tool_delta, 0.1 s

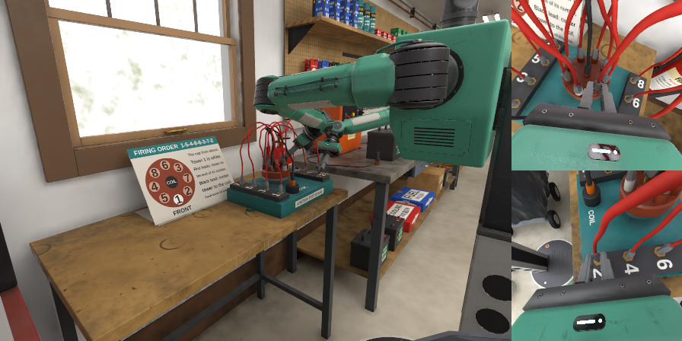R 289 319 1248, -47 72 -52, -75 -1 66, 14. L 140 256 1224, -64 70 33, 45 -1 89, 14. Base. Camera 446, -1 26 97, 100 3 0

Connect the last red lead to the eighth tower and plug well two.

R499500501500500500486 L499500502500500500486 B500500500
